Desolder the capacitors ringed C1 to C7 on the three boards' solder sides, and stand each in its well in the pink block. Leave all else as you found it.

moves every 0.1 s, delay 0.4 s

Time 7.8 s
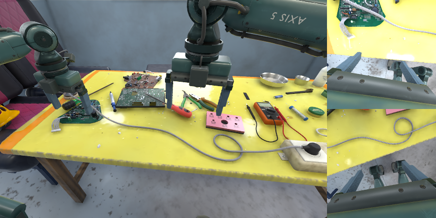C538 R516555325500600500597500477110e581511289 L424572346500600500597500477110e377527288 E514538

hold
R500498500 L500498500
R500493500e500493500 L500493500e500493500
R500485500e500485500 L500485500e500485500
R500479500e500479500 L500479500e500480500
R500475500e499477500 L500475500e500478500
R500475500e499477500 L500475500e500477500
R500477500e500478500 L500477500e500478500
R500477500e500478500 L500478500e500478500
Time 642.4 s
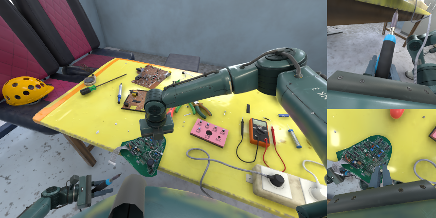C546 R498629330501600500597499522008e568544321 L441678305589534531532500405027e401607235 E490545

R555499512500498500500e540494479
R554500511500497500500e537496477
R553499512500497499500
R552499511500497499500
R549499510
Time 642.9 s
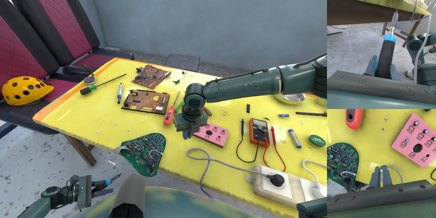C546 R527628336501600500596499527008e592540311 L441677304589534530532500405027e401607234 E490545

R536500507501498500500
R523500505
R511500503
hold
hold
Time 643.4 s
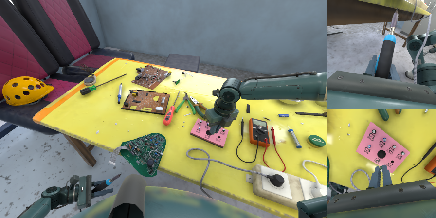C546 R554628342501600500595499532008e608540299 L441678304589534530532500405027e401607235 E490545

hold
hold
hold
hold
hold
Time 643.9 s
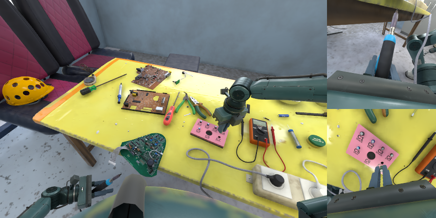C546 R559628343501600500594499533008e609540298 L441678304589534530532500405027e401607235 E490545

hold
R500503499
R501506499
R501510499
R501513499e496501505
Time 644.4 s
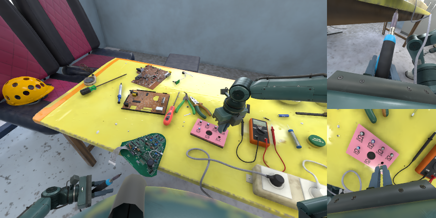C546 R558628342501600500594499533008e609540298 L441678304589534530532500405027e401607235 E490545

R501513499e496500504
R501510500500500500500e497503503
R501508499e498503502
R500505500e499502501
Re500501500
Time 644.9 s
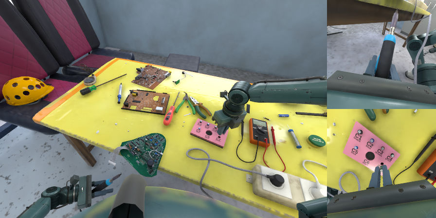C546 R559633342501600500594499533008e608541299 L441678304589534530532500405027e401607234 E490545

hold
hold
hold
hold
R501501500
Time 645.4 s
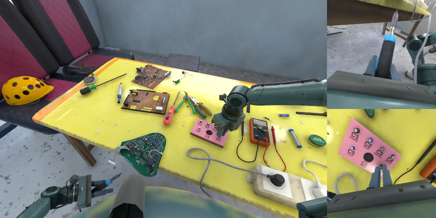C545 R562638344501600500594499533008e610544302 L443680307589534530532500405027e403609237 E490545

R501502500
R500503500
R500503500
R500503500
R500504500
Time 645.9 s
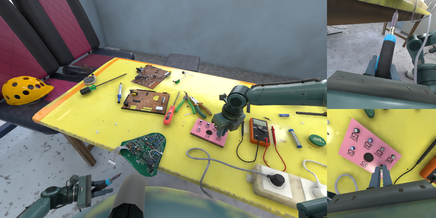C545 R562638344501600500594499533008e610545302 L443680307589534530532500405027e403609237 E490545

R500500500 L500500500
hold
hold
hold
hold
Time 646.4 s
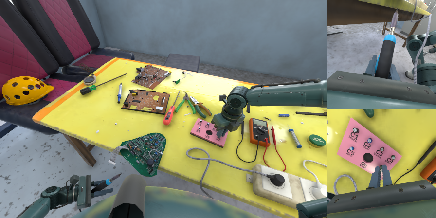C545 R562639345501600500594499533008e610545302 L443680307589534530532500405027e403609237 E490545

hold
R500499500
hold
R501499500
hold
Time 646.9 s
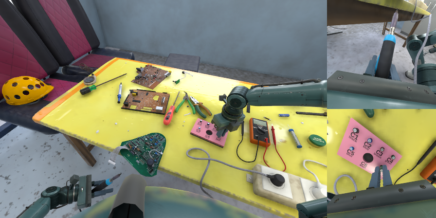C545 R562639344501600500594499533008e610545302 L444680307589534530532500405027e403609237 E490545

hold
hold
hold
R500501500
R500502500
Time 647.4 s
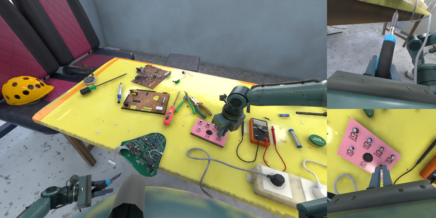C545 R562639344501600500594499533008e610545302 L444680307589534530532500405027e403609237 E490545

R500503500
R500503500
R500500500 L500500500
hold
hold
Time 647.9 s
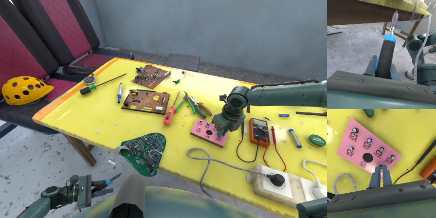C545 R562639344501600500594499533008e610545302 L444680307589534530532500405027e403609237 E490545

hold
hold
hold
R500499500
hold
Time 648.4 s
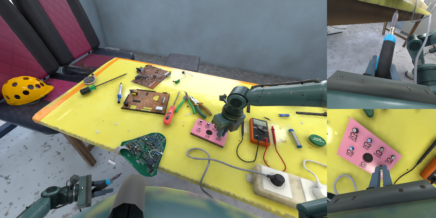C545 R562639344501600500594499533008e610545302 L444680307589534530532500405027e403609237 E490545

R499499500
hold
hold
hold
hold
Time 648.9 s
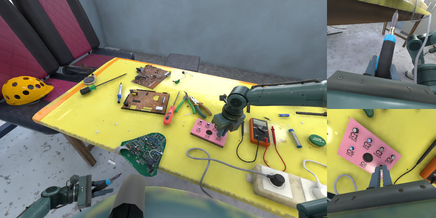C545 R562639344501600500594499533008e610545302 L444680307589534530532500405027e403609237 E490545

R500501500
R500502500
R500503500
R500503500
R500500500 L500500500
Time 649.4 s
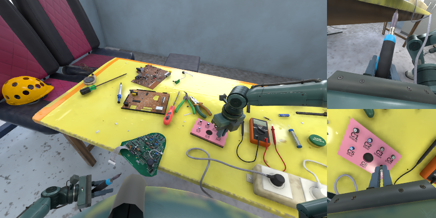C545 R562639344501600500594499533008e610545302 L444680307589534530532500405027e403609237 E490545

hold
hold
hold
hold
hold
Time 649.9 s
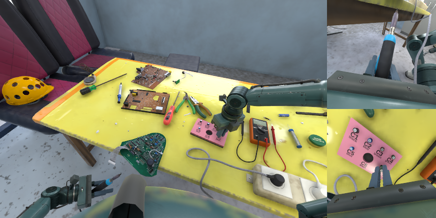C545 R562639344501600500594499533008e610545302 L444680307589534530532500405027e403609237 E490545

R501499500
hold
R500499500
R500499499
hold
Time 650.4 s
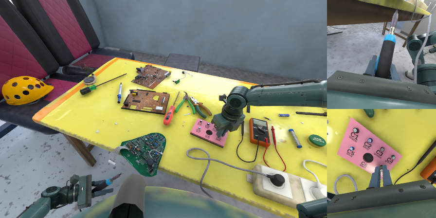C545 R562639344501600500594499533008e610545302 L444680307589534530532500405027e403609237 E490545

hold
hold
hold
R500501500
R500502500
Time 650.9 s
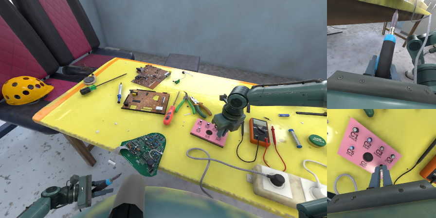C545 R562638344501600500594499533008e610545302 L444680307589534530532500405027e403609237 E490545

R500503500
R500503500
R500500500 L500500500
hold
hold
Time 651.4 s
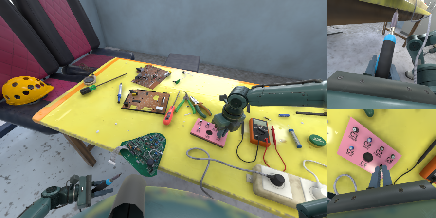C545 R562639344501600500594499533008e610545302 L444680307589534530532500405027e403609237 E490545

hold
hold
hold
R500499501
hold
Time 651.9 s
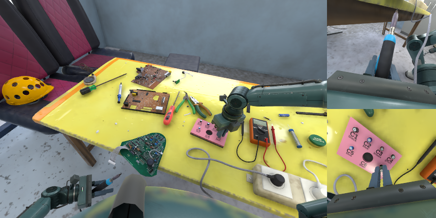C545 R562639344501600500594499533008e610545302 L444680307589534530532500405027e403609237 E490545

R500499501
R500499501
hold
hold
hold
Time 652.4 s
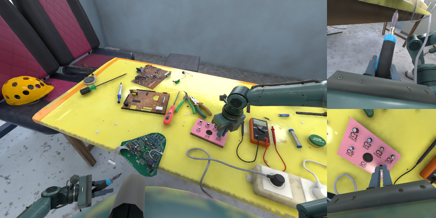C545 R562639344501600500594499533008e610545302 L444680307589534530532500405027e403609237 E490545

hold
R500501500
R500502500
R500503500
R500503500
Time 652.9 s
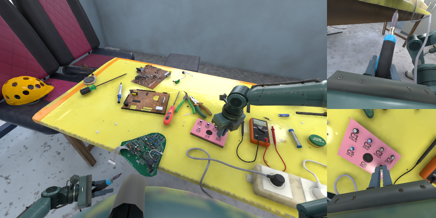C545 R562638345501600500594499533008e610545302 L444680307589534530532500405027e403609237 E490545

R500500500 L500500500
hold
hold
hold
hold
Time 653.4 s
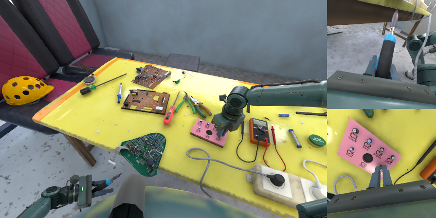C545 R562639345501600500594499533008e610545302 L444680307589534530532500405027e403609237 E490545

hold
hold
R500501500
hold
R500502500
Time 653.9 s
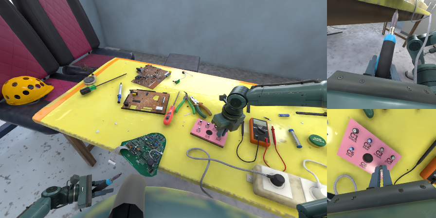C545 R562639345501600500594499533008e610545302 L444680307589534530532500405027e403609237 E490545

hold
hold
hold
hold
hold
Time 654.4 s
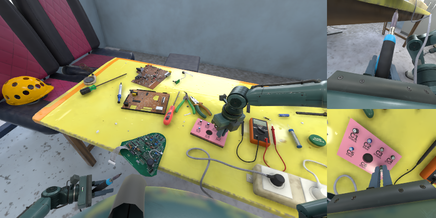C545 R562639345501600500594499533008e610545302 L444680307589534530532500405027e403609237 E490545

R499502500
R500502501
R501501501
R500500500
R499500499
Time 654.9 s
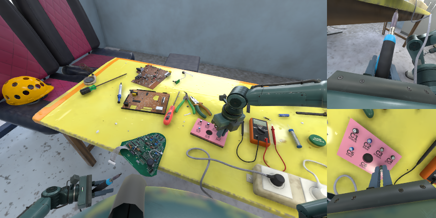C545 R562639345501600500594499533008e610545302 L444680307589534530532500405027e403609237 E490545

R499502499
hold
R500502500
R500502500
R500502500
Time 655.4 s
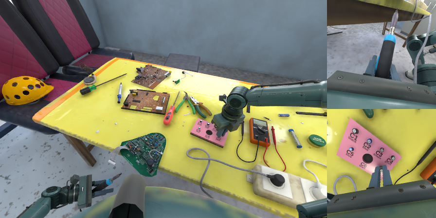C545 R562639345501600500594499533008e610546302 L444680307589534530532500405027e403609237 E490545

R500502500
R500502500
R500502500
R500502500
hold
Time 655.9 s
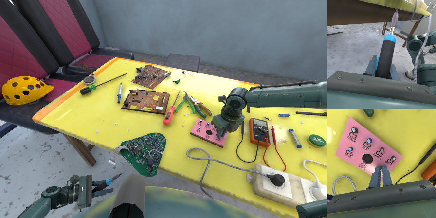C545 R562641344501600500594499533008e609546302 L444680307589534530532500405027e403609237 E490545

R500503500
hold
R500502500
hold
R501502499499500500500
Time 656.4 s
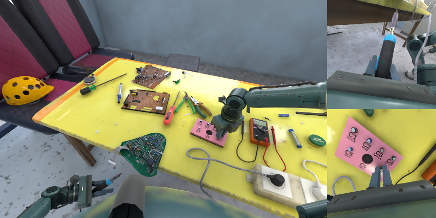C545 R562641345501600500594499533008e609546303 L444680307589534530532500405027e403609237 E490545

R500500500500500500500 L500500500
hold
hold
hold
hold
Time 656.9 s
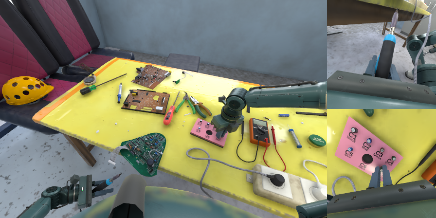C545 R562641345501600499594499533008e609546303 L444680307589534530532500405027e403609237 E490545

R500500500500500500511
hold
hold
hold
hold
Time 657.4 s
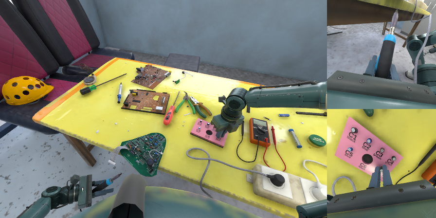C545 R562641345501600500594499533008e609546303 L444680307589534530532500405027e403609237 E490545

R500497500 L504500499
R500493500 L511499497
R500485500 L521498494500500500500
R499477499500500500522 L530498492
R493476497 L531498493
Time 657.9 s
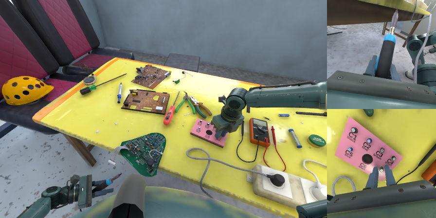C545 R562641345501600500594499533019e609546302 L444680307589534530532500405027e404610237 E490545

R482480493500501500500 L524499494
R470488488499502500500 L514499497
R459495483499503500500e482496516 L506499499499499500500
R452500481500504501500e476498521
R450501480500504501500e472501523
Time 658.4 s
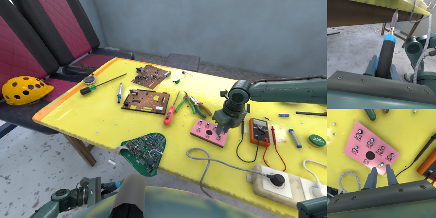C545 R560631344501600500594499533034e611543301 L457679304589534530532501405027e406611230 E490545

R450502479499503501500e469504523
R449502479499503501500e465504522
R449502479500503500500
R450501479500504500500
R449501479499504501500
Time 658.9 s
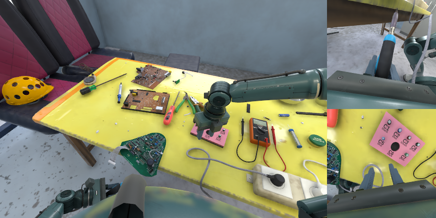C545 R536629334501600500596499527041e598542312 L459679303589535530532500405027e406611230 E490545

R450502479499503501500e455505515
R451502480500503501500e454505512
R454501481500503501500
R463501485499503501500
R475501489
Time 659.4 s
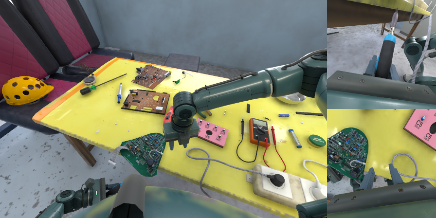C545 R509630323501600499598500520041e575546322 L459679303589535530532500405027e406612230 E490545

R486500494
R494500498
R499500500
hold
hold
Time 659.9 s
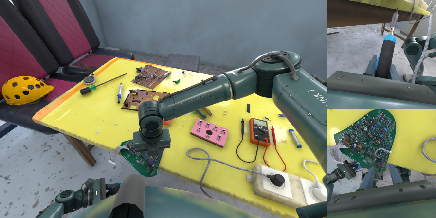C545 R489631315500600499599500516041e559549325 L459679303589535530532500405027e406611230 E490545

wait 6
R500504500 L506499504
R500509500501501499500 L513497510500499499500
R499516500 L522494516
R499519500 L525492519e507502512
R499518500 L523491516e504501510
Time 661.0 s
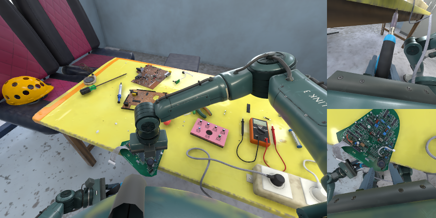C545 R488631315500600499599501516041e558549325 L459679303589535530532500405027e406611230 E490545

R500515500 L515492510
R500510499500500499500 L508494504
R500506500 L504495502
hold
hold
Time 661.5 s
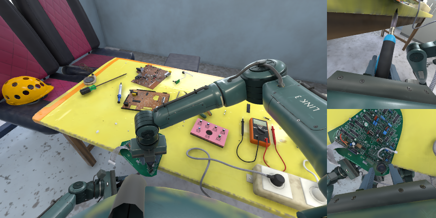C545 R488639315501600500599499515041e556555324 L470675312589534530532500405027e409613235 E490545

R500499500500500500460 L500500500
hold
hold
hold
hold
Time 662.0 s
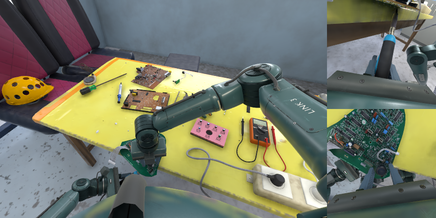C545 R488642315501600500599499515041e555556324 L472674312589534530532500405026e409613235 E490545

hold
hold
R500499500
R500498500
hold
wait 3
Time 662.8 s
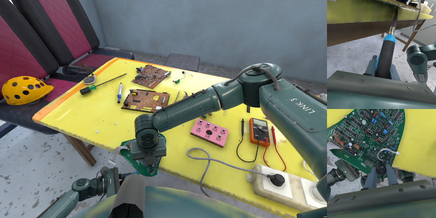C545 R488641315502600500599498515026e555556324 L472674312589534530532500405027e409613235 E490545

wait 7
L500499500
hold
L500498499
hold
L501499500
L501499500
hold
L499499500
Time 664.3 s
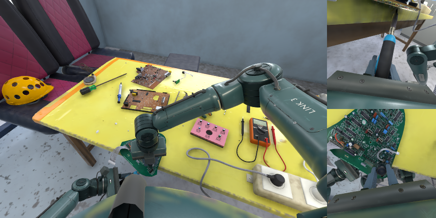C545 R488641315502600500599498516026e555555324 L472673312589534530532500405027e409613235 E490545

L499499500
L500498500
hold
hold
hold
